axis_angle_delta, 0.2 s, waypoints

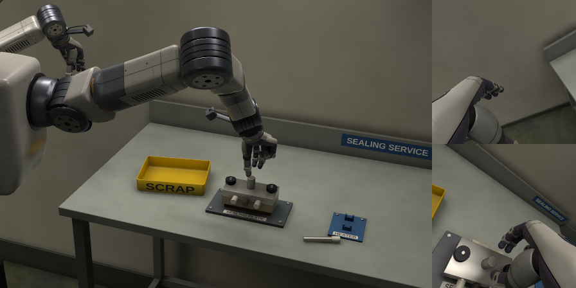R 336 -604 133, -1 0 -100, 94 -35 -1, 38, tips 15 20 125, 23 73 125, 6 73 125, -10 40 66, -21 39 60. L 625 -9 251, 0 0 -100, -100 0 0, 96, tips 15 12 123, 21 -106 124, 4 -106 125, -13 -107 122, -28 -104 102. Base. Camera -1049 -684 888, 89 12 -45, 14 -99 3

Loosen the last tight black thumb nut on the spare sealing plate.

right position: -0.1 -0.8 0.1; rotation: 0.00 0.00 -1.00 13.5; gripper: 3.8; thumb: 0.0 -0.1 0.0; index: 0.0 0.0 0.1; middle: 0.0 0.1 0.0; ring: 0.0 0.0 -0.1; little: 0.0 0.0 0.0
left position: -0.1 0.0 0.0
base: 0.0 -0.1 0.0
